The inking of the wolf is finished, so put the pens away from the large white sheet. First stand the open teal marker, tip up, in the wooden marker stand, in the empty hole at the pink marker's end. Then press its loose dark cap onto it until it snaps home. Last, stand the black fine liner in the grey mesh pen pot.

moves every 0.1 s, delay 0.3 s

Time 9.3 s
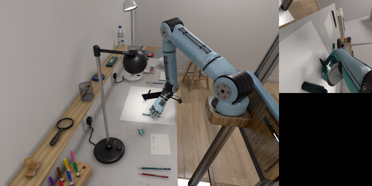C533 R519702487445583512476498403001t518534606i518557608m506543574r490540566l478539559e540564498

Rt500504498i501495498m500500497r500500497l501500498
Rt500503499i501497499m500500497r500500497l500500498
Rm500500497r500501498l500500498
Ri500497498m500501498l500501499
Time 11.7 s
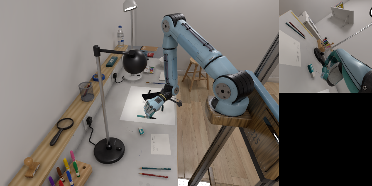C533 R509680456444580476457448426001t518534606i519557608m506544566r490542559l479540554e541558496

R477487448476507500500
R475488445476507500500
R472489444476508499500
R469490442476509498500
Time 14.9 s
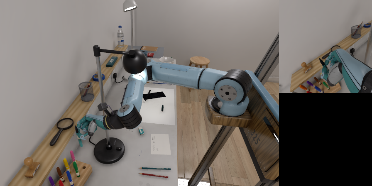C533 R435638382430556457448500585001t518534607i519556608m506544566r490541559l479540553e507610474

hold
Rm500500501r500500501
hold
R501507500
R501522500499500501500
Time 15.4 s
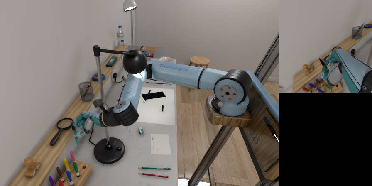C533 R433635382430556457448500585001t518534607i518556608m506544565r490542558l479540553e506608473

R501540500499500502500e504528501
R501557500498499503500e507540501
R501567500498499503500e507542498
R501570500e508543497
R502564499
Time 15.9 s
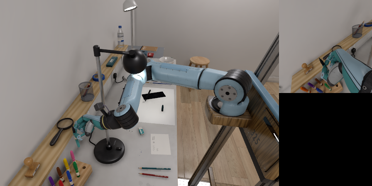C533 R433641382429556457448500585001t518534607i518556608m506544566r490542559l479540553e506611473

R502553499
R502539499
R501525499
R501516499
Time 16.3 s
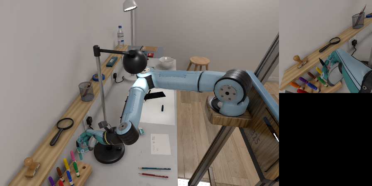C533 R432662382428553455447501585001t518534607i518556608m506544566r490542559l479540553e509625473

R501511500
R501511500
R501514500
R501516500e503512497
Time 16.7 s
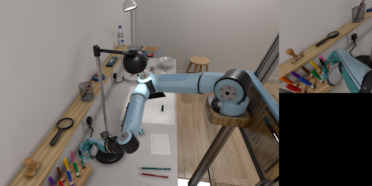C533 R433673382428553455447501585001t518534607i518556608m506544566r490542559l479540553e510630472

R501518499
R501518499
R501516500
R501513500
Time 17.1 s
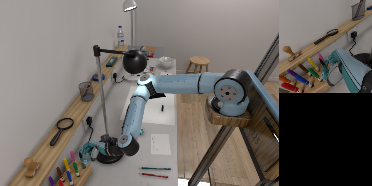C533 R433677382428553455447501585001t518534607i518556608m506544566r490542559l479540553e510632471

R501509500
R501506499
hold
hold
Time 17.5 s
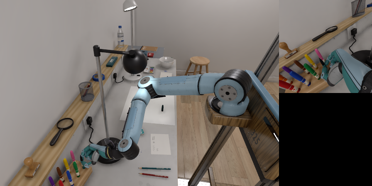C533 R433683382428553455447501585001t518534607i518556608m506544566r490542559l479540553e511635470

hold
hold
hold
Rt500502499i500498499
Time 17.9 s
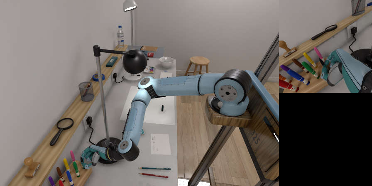C533 R433684382428553455447501585001t518534607i518556608m506544566r490542559l479540553e511636470

Rt499500500i500499500
Rt500499500i500501500
hold
Rt500498500i500502500
Rt500498500
Rt500495500i499507500m500500502r500500502l500500502
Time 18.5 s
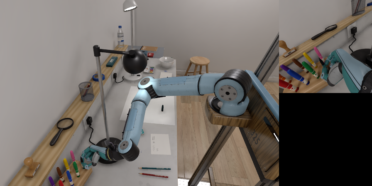C533 R433684382428553455447501585002t518533607i518557608m506544566r490542559l479540553e511636470

Rt500494500i499508500m500499505r500498503l500499504
Rt500496500m500500506r500498504
Rt500499500m500500505r500498503l500499504
Rr500500502l500500502
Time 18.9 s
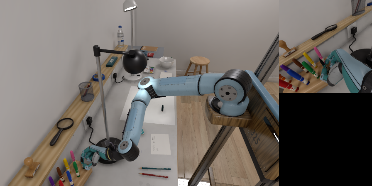C533 R433684382428553455447501585009t518529606i518562608m506544567r490542560l478540554e511636470

Rm500500502r500500502
Rr500500502l501500501
hold
hold
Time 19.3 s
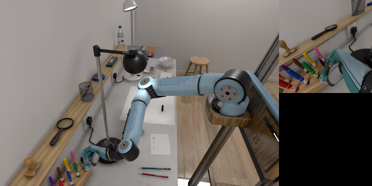C533 R433684382428553455447501585013t518527607i517566608m506543573r490540564l478539559e511636470

hold
R511491506t499498500i499502500
R522483512501500501500
R538478515502498506500e515495524
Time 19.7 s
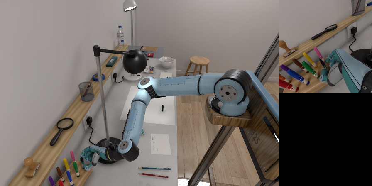C533 R433684382428553455447501585013t518527606i517566608m506543574r490540566l479539559e511636470

R549479513503496512500i500501499
R555481510503494517500
R557484507503492521500
R557486507504491522500
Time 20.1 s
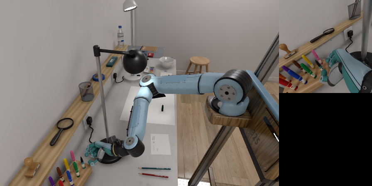C533 R440680385427551455446498584016t517525606i517568608m506543574r490540566l479539559e513635474

R557488509504491523500e517501518
R555488517504490523500e520496522
R552489526503489523500
R548490538503488522500
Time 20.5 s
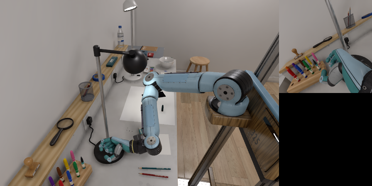C533 R457674388421537450442482579016t517525607i517569607m506544574r490540566l479539559e519634481

R544490548503488520500
R540491556503488517500
R535491561502488513500
R531492565501488508500
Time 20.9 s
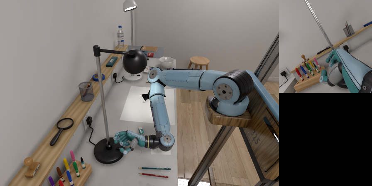C533 R473670397421519442440464571016t517525607i517569607m506544574r490540566l479539559e526631489

R527492567501489503500
R524492569501491497500
R523492569500493492500
R524493569500495487500
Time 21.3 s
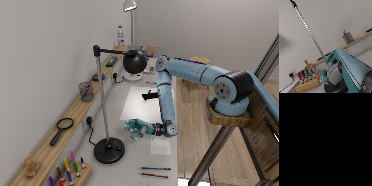C533 R485667416427510433437454563016t517525607i517569607m506544574r490540566l479539559e537617503

R526494568500497483500
R528496566500499480500
R530497565501502478500
R533499563502504477500
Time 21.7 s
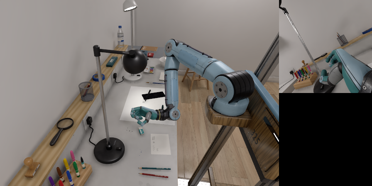C533 R492666438433516427428460557016t517525607i517569607m506544574r490540566l479539559e550595511

R536501561503506477500
R539503559503508477500
R542505556504510478500
R545508554505512480500
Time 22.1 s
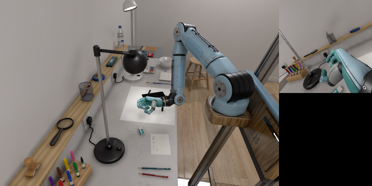C533 R502666459438532428422478558016t517525607i517569607m506544574r490540566l479539559e560572511

R547510551507513481500
R549513548507513483500
R550515546508513485500
R551519544508513486500
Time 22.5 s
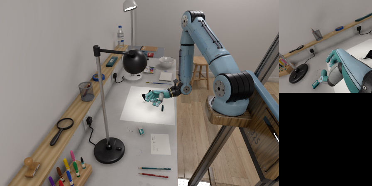C533 R515669477440550437425494566016t517525607i517569607m506544574r490540566l479539559e568556507

R550523543508513488500
R546529539507511490500
R540534535506509492500
R527535524
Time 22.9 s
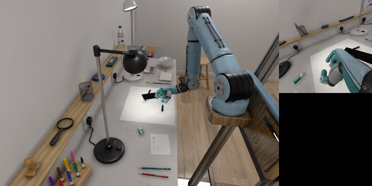C533 R531675493442564450435499576016t517525607i517569607m506544574r490540566l479539559e575551506

R514532513
R505522504
hold
hold
